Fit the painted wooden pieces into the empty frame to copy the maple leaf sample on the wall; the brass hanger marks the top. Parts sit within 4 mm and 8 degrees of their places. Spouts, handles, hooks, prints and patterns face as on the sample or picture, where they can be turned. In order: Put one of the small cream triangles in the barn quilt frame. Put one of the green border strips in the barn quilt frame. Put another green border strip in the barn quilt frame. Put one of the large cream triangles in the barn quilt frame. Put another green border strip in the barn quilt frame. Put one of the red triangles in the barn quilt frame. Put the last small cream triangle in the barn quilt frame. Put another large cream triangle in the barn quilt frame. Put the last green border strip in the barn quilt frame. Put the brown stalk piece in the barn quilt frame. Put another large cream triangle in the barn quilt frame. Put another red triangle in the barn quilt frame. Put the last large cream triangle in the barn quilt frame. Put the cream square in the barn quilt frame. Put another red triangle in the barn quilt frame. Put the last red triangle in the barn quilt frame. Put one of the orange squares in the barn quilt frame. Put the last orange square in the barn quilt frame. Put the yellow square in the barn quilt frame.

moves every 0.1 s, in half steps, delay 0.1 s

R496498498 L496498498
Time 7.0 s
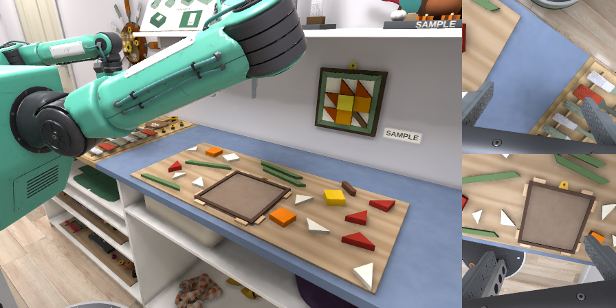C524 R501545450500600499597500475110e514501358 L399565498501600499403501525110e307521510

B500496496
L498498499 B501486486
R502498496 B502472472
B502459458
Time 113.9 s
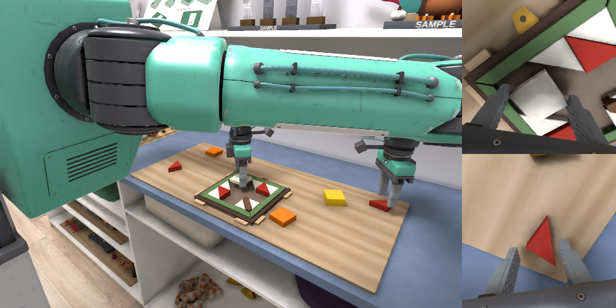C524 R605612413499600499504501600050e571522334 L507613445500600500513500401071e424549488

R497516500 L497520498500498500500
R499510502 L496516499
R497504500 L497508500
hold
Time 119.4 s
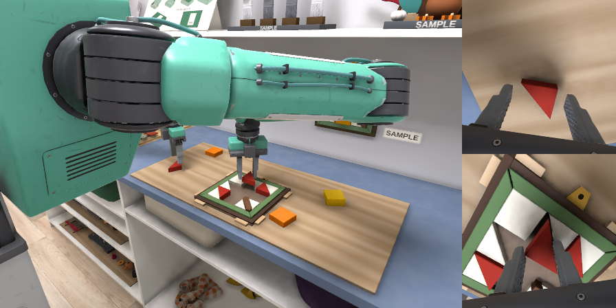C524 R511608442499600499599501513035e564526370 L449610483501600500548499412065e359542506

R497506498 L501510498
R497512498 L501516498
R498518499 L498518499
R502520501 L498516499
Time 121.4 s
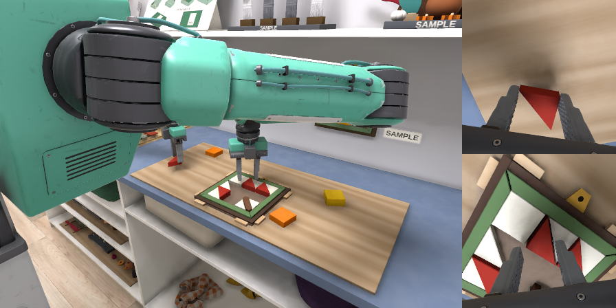C524 R511607442499600499599501515041e564527369 L451607481501600499550499413049e362542506

R528488446500478500500e520478449 L559478455502486501500
R539496426500472500524 L569490445502484501500
R545500415500470500500 L573496441500484500500e593516492
R548502408500468500500 L574498439500484500500
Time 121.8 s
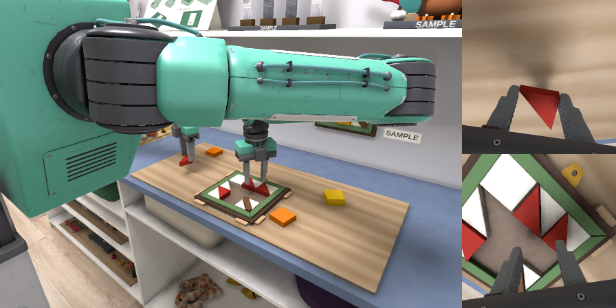C524 R517606431499600499595501530051e567524360 L463605473500600500558500418049e373544506

R548504408500468500500 L573498443500486500500
R547508409500468500500 L573500443501486498500
R540510417500470500500 L573500443500484497500
R535510428498470499500e500488423 L573502441500484497500
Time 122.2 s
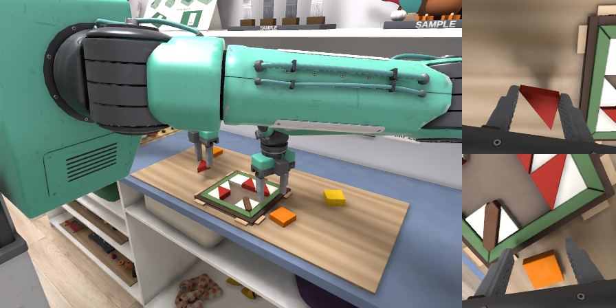C524 R528608412499600500586501551065e571522338 L478605461500600500566500425049e392547503

R526510449498476499500 L572504442500486500500
R515506468500482500500 L568506447500486500500
R507502485 L561508452500484500500
L553510456500486497500
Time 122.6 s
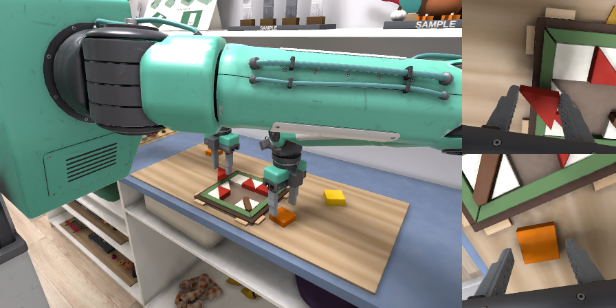C524 R533610402499600500576501565065e570520324 L495606448500600500575500434049e414551493

R497498500498500499500 L539510467500488497500
L523506480501492498500
L510502490500496500500
hold
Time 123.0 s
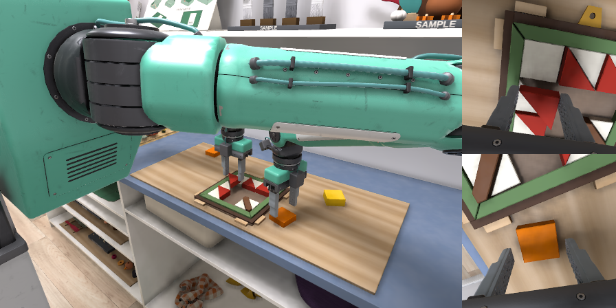C524 R533610402499600499576501565065e570520324 L502608443500600500579500439049e420553489

hold
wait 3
R497498500 L494498501
R496498502
hold
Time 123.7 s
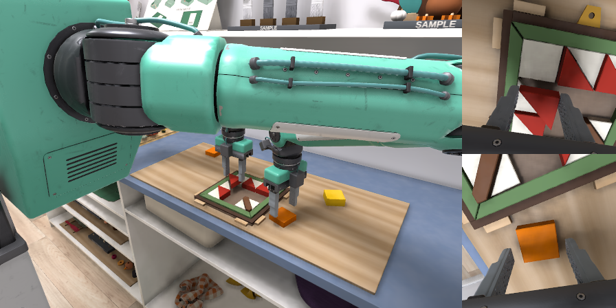C524 R533610402499600499576501565065e570520324 L501608443500600500579500439049e420553489

L497498500
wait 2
R498502499 L498500499500498500500
R497508498 L500504497
R497514498 L500512497500498500500
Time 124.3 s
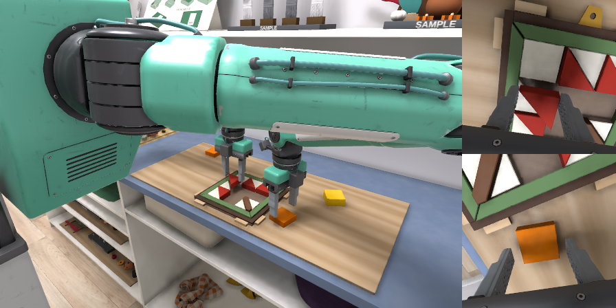C524 R533611402499600499576501565065e570521325 L501608443500600499580500440049e420553489

R497518500 L498516499
R497516500 L496518502
R497512500 L493518505
L493514505
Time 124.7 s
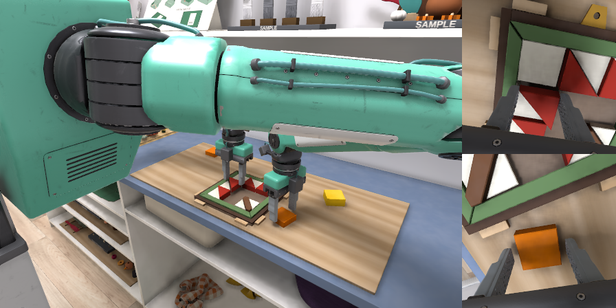C524 R533614403499600499576501565065e570522326 L501612443500600500580500440049e419555488

R498502499 L495506503
L496500502
hold
R497498500500500500476 L497500500501500498510
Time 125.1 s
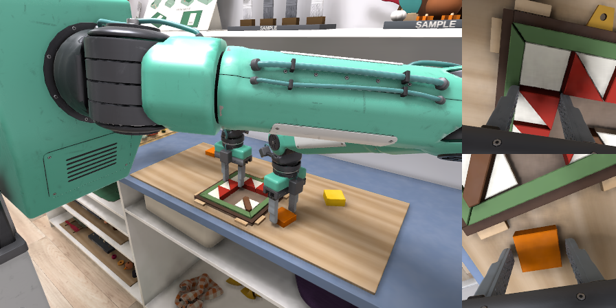C524 R533615402499600499576501565065e570523326 L501613444500600500580500440049e419555488

L497498500501500498506
hold
hold
hold
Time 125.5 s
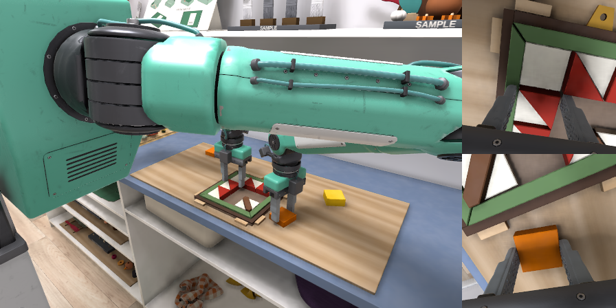C524 R533615403499600499576501565050e570523326 L501613444500600500580500440055e418555488

L496498502
L493498502
L493498502
R498496499
R498488499 L497500500
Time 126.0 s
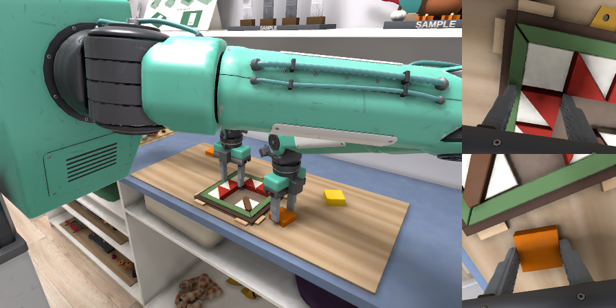C524 R533615403499600499576501565050e570523326 L500613444500600500580500440055e418555489

R496478499 L497498500
R496466499 L498492499
R497458500 L500482497
R497458500 L500472497
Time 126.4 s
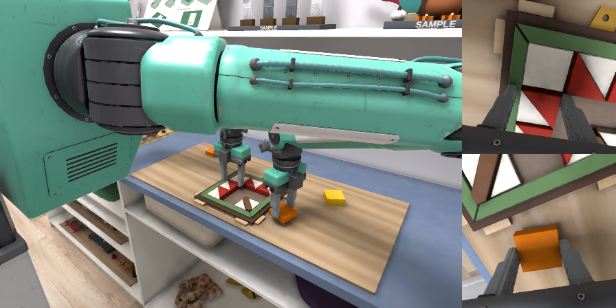C524 R533609402499600499576501565050e570520324 L500612444500600500580500440055e418555489

R494464501 L497468500
R483478509500496500500e503488515 L492472514
R465490521500492500500 L488478531
R440498537500490500500 L481488559
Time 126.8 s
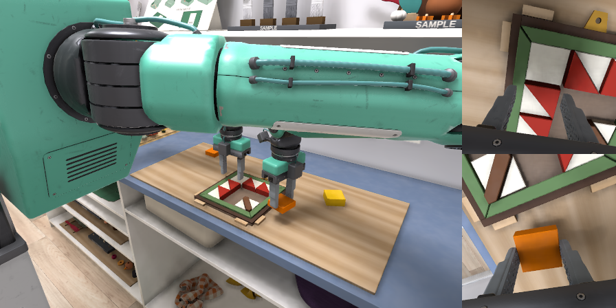C524 R530604404499600499575501567050e571518327 L499607447500600500580500440055e417552491

R420502549500488500500 L475496580497502500510
R407504556500486500500 L470498596
R403506558500484500500e490516618 L466498603500502500500
R409508553500486500500e484514613 L468498605
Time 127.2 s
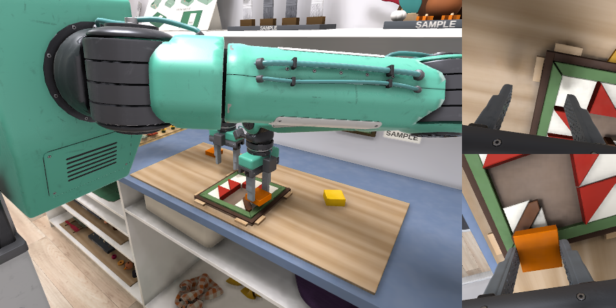C524 R512605415499600499568501573050e570522348 L494606466500600499579499439065e406549498

R423510546501486498500 L468498605
R444508532500490500500 L469498603500502500500
R464506520502492501500 L469500603
R483504509 L470504602
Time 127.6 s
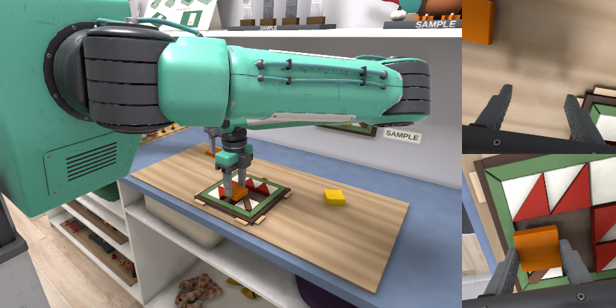C524 R500607422500600499562501578050e567524362 L489607485500600499579499438065e398546501

L470508599
R498498499 L470510592501502498500
L475510580
L482508557
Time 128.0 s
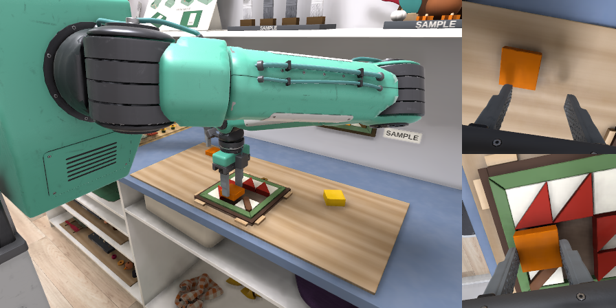C524 R499608423499600500561501579050e566525364 L483609505501600499578499437065e390544504

L490506535
L495504516
hold
hold
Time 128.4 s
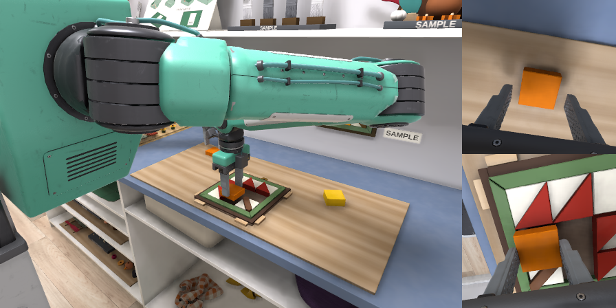C524 R499608423499600500561501579050e566525364 L481610512501600500578499437065e388544505

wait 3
L500498497
L501498496
hold
hold
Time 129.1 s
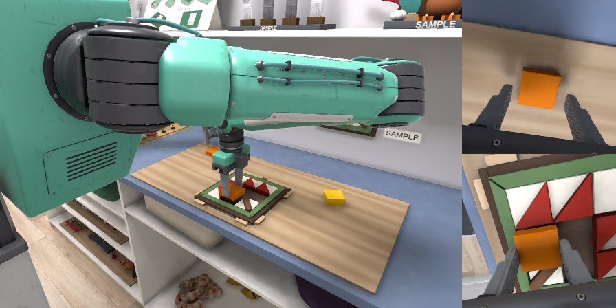C524 R499608423499600500561501579050e566525364 L481610512501600500578499437065e388544505

hold
R501500498500498500500 L497502498
R501502498500496500500 L497508498
R500502497 L498514499
R500502497 L498518499
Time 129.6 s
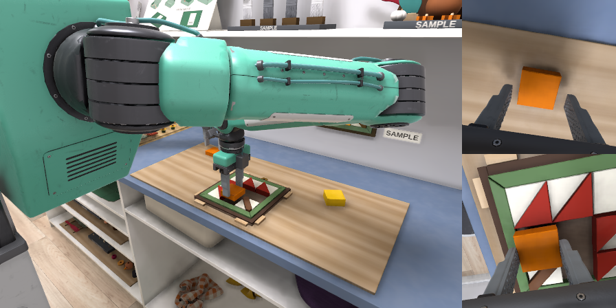C524 R500608423499600499560501580050e566525364 L481612512501600500578499437065e388545504

R498506499 L498516499
R498510499 L498512499
R497508500 L498506499
R497502500
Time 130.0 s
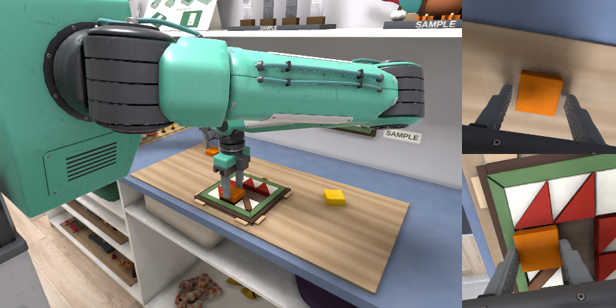C524 R500610423499600499560501580050e566526364 L481615512501600500578499437065e388546504

R497500500
R497502498
R497506498
R497510498
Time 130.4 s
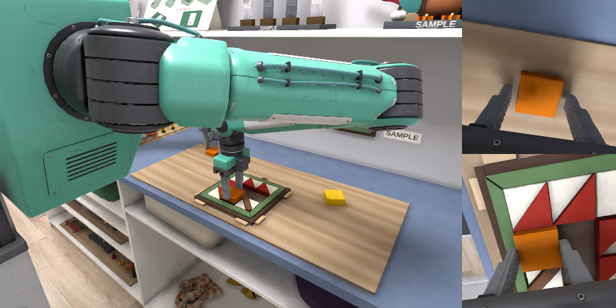C524 R499610423499600499560501580050e566527364 L481615512501600500578499437065e388546504

R497512498
R498510496
R498506496
hold
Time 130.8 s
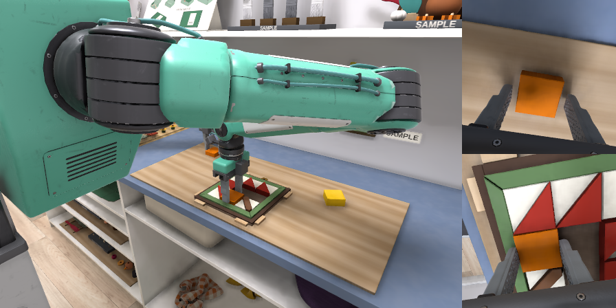C524 R499613423499600499560501580050e566528364 L481615512501600500578499437065e388546504

hold
hold
R498498499500500500510 L500498500500502500475
R498498499500500500506
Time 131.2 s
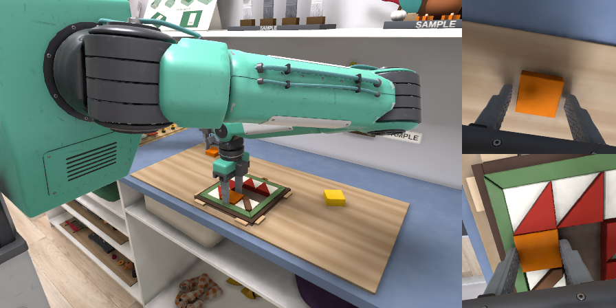C524 R499613423499600499560501580050e566529364 L481615512501600500578499437062e388546504

L498498499500500500500
hold
R498496499 L498494499
R498488499 L498484499
R498478499 L500472497
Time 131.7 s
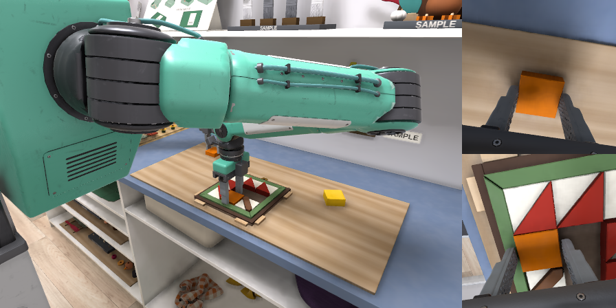C524 R499613423499600499560501580056e566528364 L481615512501600500578499437050e388546504

R498468499 L501460493
R507468498500504500500 L507456478
R521476499500514500500 L516460457
R548486500500524500500e511482467 L527472434
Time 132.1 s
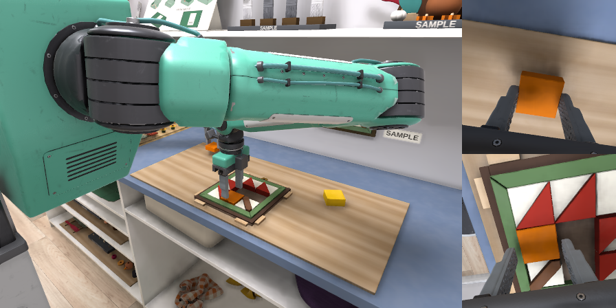C524 R500607423499600499562501579056e567525362 L482607509501600500578499437050e389543505

R577492500500534500500 L535486418
R598496499500540500509 L539496406500498500500
R609498498500540500500 L540498402
R611498499500540500500 L540498404
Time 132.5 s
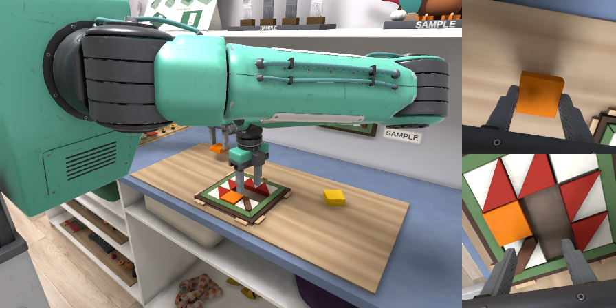C524 R514606423499600499577501564057e569523353 L489605495501600500578499437050e395544503

R612498500500540497500 L540498404
R615498500500542497500e504490460 L540500402
R615498500500540500500e502492468 L539498403
R614500501500540500500e501498473 L539498403
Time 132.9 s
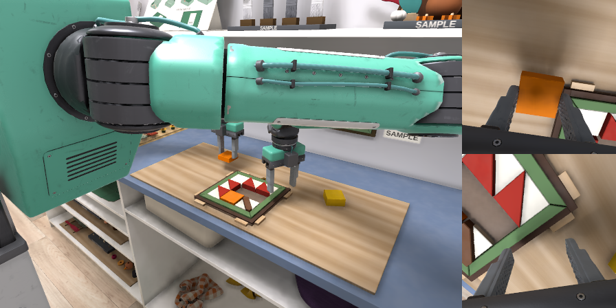C524 R541606423499600499593501535065e571521339 L498605472501600500578499438050e410547497

R611502502501540498500e501500480 L539498403500498500500
R604504501501540498500e500500490 L539500403
R595506499501540498500 L539502403
R574504500500536500500 L540502404
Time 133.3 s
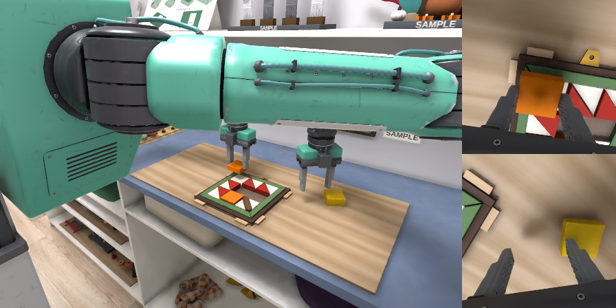C524 R561607423499600500599501511065e571520336 L506605455500600500579499439050e420549491

R548504500498528499500 L539504406
R524500502498516499500 L535506411
R508498499501506498500 L531508420
R500498500501502498500 L523508436500498500500
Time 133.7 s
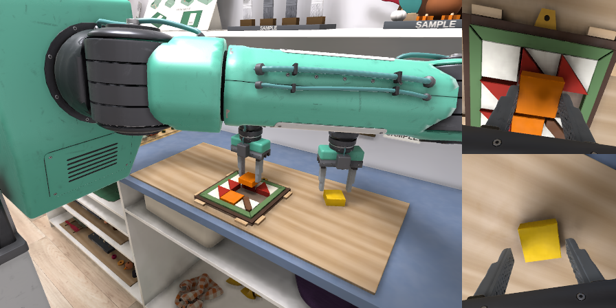C524 R573609424498600499600501491065e571521336 L515606435500600500579500439050e433551480

L515506458
L509504476
hold
hold
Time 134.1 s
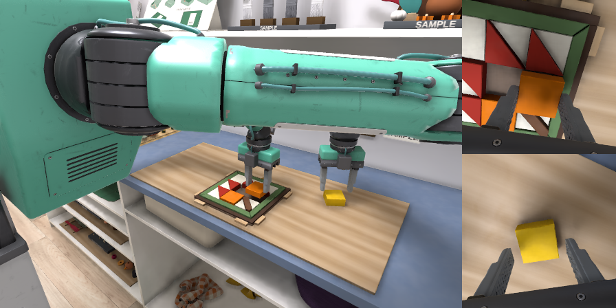C524 R574609424499600500599501490065e571521336 L519608425500600500579500439050e439552474

hold
hold
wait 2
L496498502
hold
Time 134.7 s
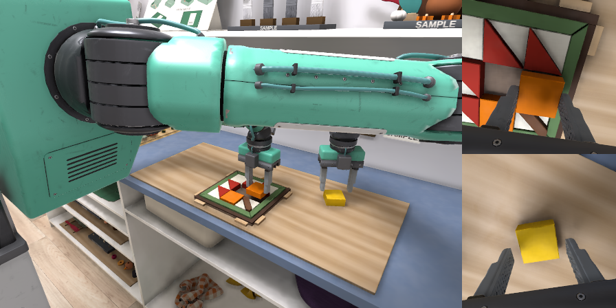C524 R574609424499600500599501490065e571521336 L519608425500600500579500439050e439552474

hold
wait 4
R496502499 L494498498
R496508499 L492500497
R496514499 L494502498
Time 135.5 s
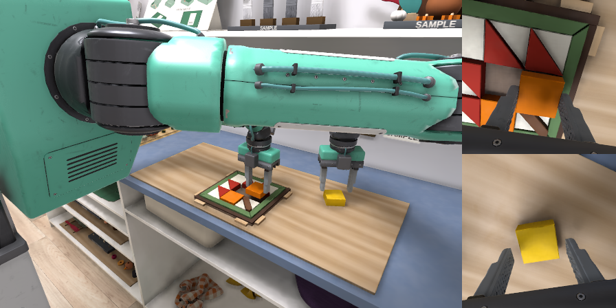C524 R573609424499600500599501490065e571522336 L519608425500600500579500439050e439552474

R497516500 L496504499
R497514500 L497506500
R498510499 L497508500
R498506499 L499506502
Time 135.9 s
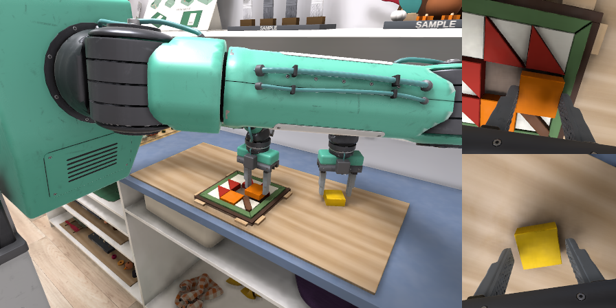C524 R573612424499600500599501490065e571523337 L518609425500600500579500439050e438553474

L500502503
hold
L498502499
L498506499
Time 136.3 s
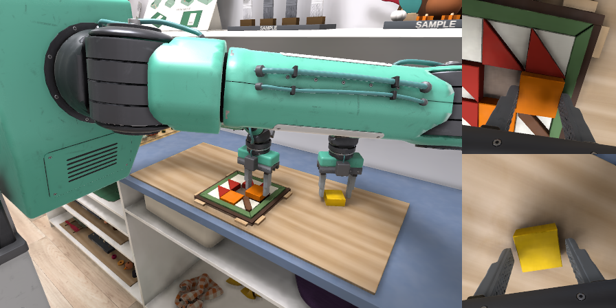C524 R573614424499600500599501490065e571524337 L518610425500600500579500439050e438553474

L498510499
L500512497
L500510497
L500506497
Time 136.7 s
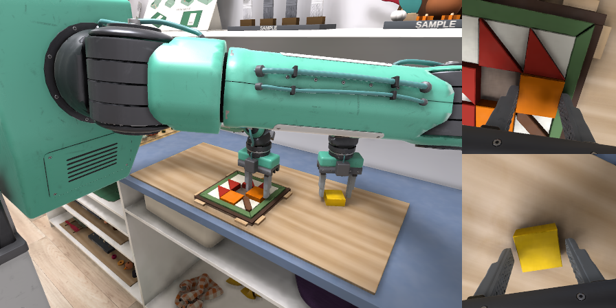C524 R573614424499600500599501490065e571524337 L519612425500600500579500439050e438554473

hold
L498500499
hold
hold
R497498500500500500476 L498498499500502500510
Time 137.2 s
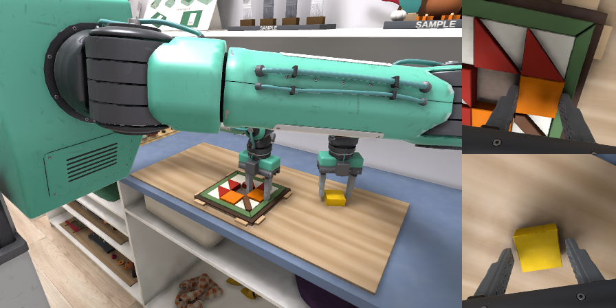C524 R573613424499600500599501490065e571524337 L519613425500600500579500439050e439555472

L498498499500502500506
L497498500
hold
L497496500
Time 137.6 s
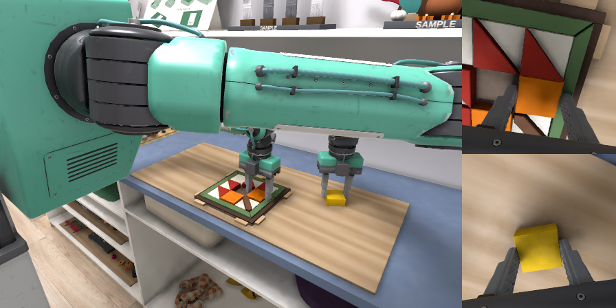C524 R573614424499600500599501490050e571524337 L519613425500600500579500439056e439555472

L497488500
L497476500
L497460500
L497446500
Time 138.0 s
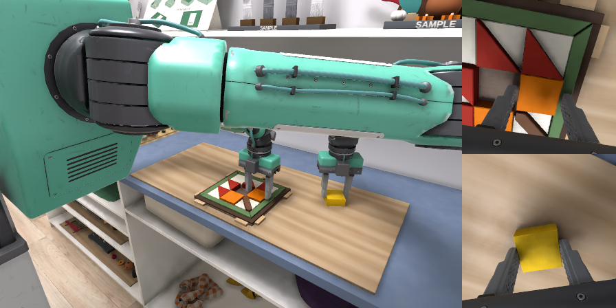C524 R573614424499600500599501490050e571524337 L519610425500600500579500438056e439553473

L498440512
R498496499 L499446527
R498488499 L500458551
R497478500 L504470569
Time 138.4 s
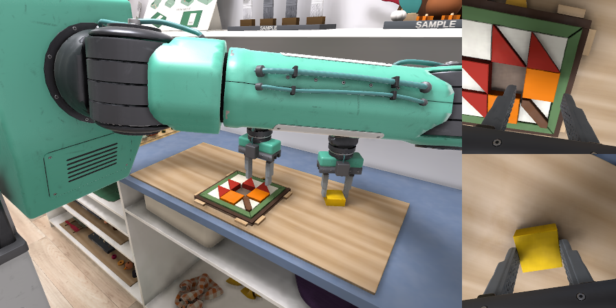C524 R573614424499600500599501490050e571524337 L519601427500600500579500438056e439548476

R493466499 L505480583
R487456500500504500500e502480501 L504484591
R469456503500510500500 L504486591
R447464506500516500500 L503486592
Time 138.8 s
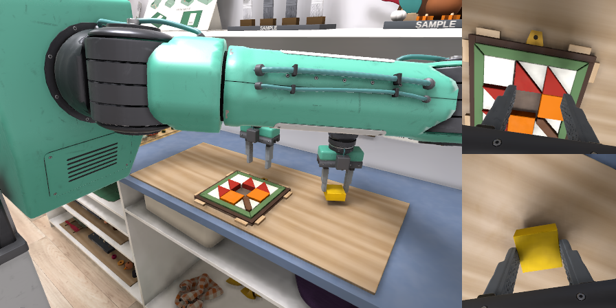C524 R572606424499600500599501488050e571520336 L521596446500600500579500439056e434543483

R423478510500518500500 L503486592
R410490513500520500500 L503486592
R403498512500520500500 L506486592
R403498512500520500500e498502537 L506486589
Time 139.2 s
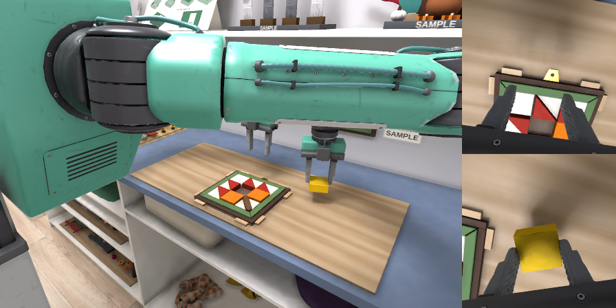C524 R556603426499600500597501475050e571520339 L522593466500600500579500438056e431539487

R402496514500520500500 L503488579
R402498514499520502500 L501488570
R402500514499520502500 L501490550500500497500
R403502512500520500500 L501494531
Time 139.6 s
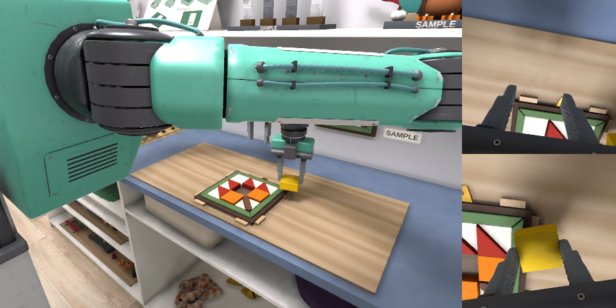C524 R539603428499600499593500463050e570521345 L523592480500600500579500438056e430536489

R405502514500520500500 L499496514
R406506512502520501500e487514558 L496496505
R413508510502520501500
R426510510500520500500
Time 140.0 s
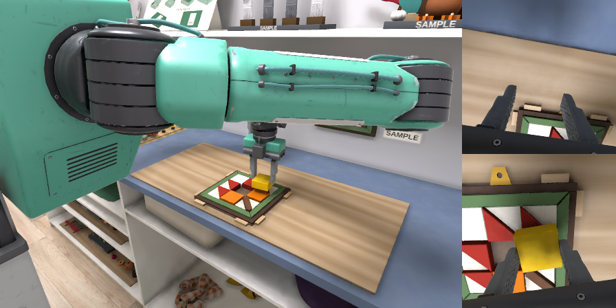C524 R517604431499600500585501448050e568524358 L524591485501600499579499438056e430535489

R444508506500516500500
R463506504500512500500
R482502501
hold
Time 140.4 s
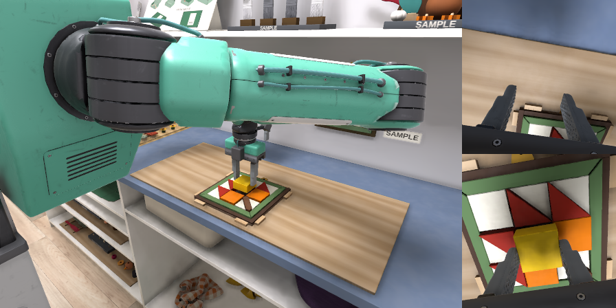C524 R507606433499600500579500439050e566527364 L524591485501600500579499439056e430535489

hold
hold
R499502502
R499506502
R499512502
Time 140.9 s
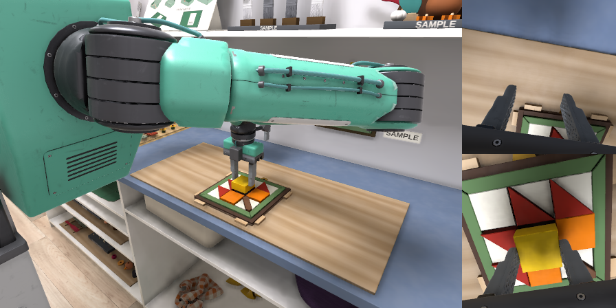C524 R507606433499600500579501439050e566528364 L524591485501600500579499439056e430535489

R497514500
R496518499
R496518499
R498512499
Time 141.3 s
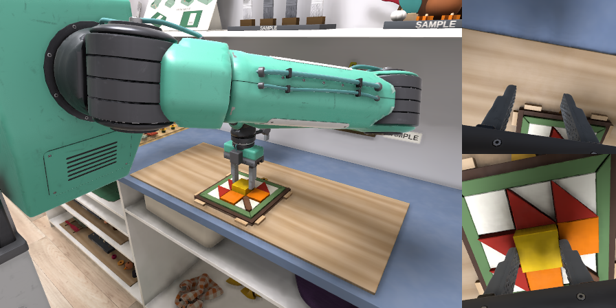C524 R507609433499600500579500439050e565529365 L524591485501600500579499439056e430535489

R500504500
R498502499
R497500500500500500510
R497498500500500500506
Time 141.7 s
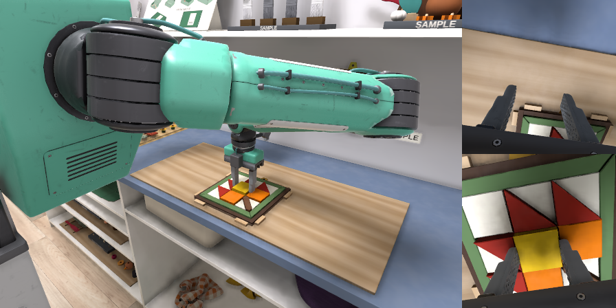C524 R507612433499600500579501439050e565530365 L524591485501600500579499439056e430535489

hold
hold
hold
R497488500
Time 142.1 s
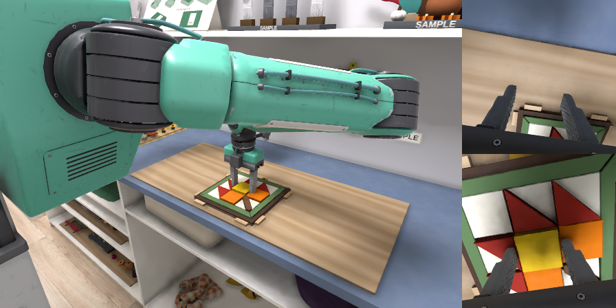C524 R507612433499600500579501439056e565530365 L524591485501600500579499439056e430535489

R497476500
R497460498e503476502
R498448496
R507440491
